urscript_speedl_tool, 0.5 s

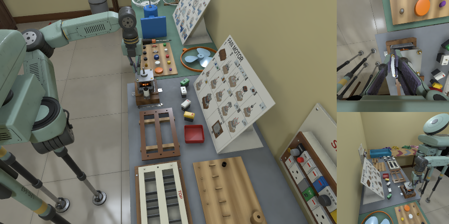R -173 640 834, 0 100 0, 100 0 -1, 7. Base. Camera 770, -3 75 66, 100 4 0

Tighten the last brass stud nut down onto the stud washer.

speedl(in_tool([0.005, -0.009, 0.000, 0.00, 0.00, 1.82]), a=5)
rq_move(245)
set_base([0.000, 0.000, 0.000])
